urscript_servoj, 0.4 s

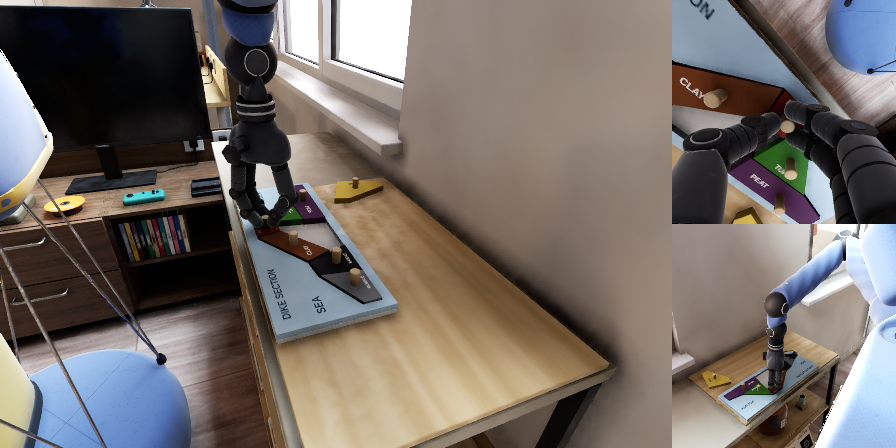R joints 109 45 -118 137 -71 -2 51, 521 -213 60, 0 0 -100, -61 79 0, 3, tips 0 -14 177, 15 10 178, -15 13 178. Torso joints 578. Camera 379 -801 388, 38 78 -50, 90 -43 1
servoj([1.8960, 0.7909, -2.0524, 2.3934, -1.2398, -0.0279, 0.8819])
rq_move(250)
set_thumb([0.000, -0.014, 0.177])
set_index([0.015, 0.010, 0.178])
set_middle([-0.015, 0.013, 0.178])
set_torso([0.578])

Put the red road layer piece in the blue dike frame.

servoj([1.8945, 0.7905, -2.0536, 2.3936, -1.2397, -0.0290, 0.8821])
rq_move(222)
set_thumb([0.000, -0.023, 0.177])
set_index([0.015, 0.022, 0.178])
set_middle([-0.015, 0.022, 0.178])
